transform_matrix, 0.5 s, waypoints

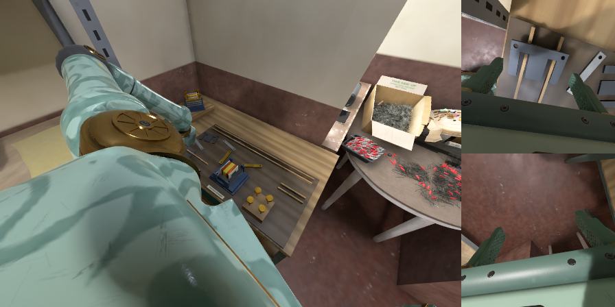R 370 -187 976, 0 -1 -100, 0 100 -1, 110. L 163 644 879, -9 20 -98, 91 41 0, 103. Base. Head 60 48. Camera 85 68 1438, 34 58 -74, 86 -51 0
right matrix: -1.000 -0.001 0.003 0.370 -0.001 1.000 -0.006 -0.187 -0.003 -0.006 -1.000 0.976; gripper: 0.110
left matrix: -0.400 0.912 -0.090 0.163 0.890 0.410 0.196 0.644 0.216 -0.002 -0.976 0.879; gripper: 0.103
base: 0.000 0.000 0.000
head: 1.039 0.835

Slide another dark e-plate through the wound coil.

right matrix: -1.000 -0.001 0.003 0.371 -0.001 1.000 -0.005 -0.187 -0.003 -0.005 -1.000 0.976
left matrix: -0.386 0.919 -0.083 0.159 0.896 0.394 0.205 0.649 0.221 0.005 -0.975 0.850
head: 1.038 0.835
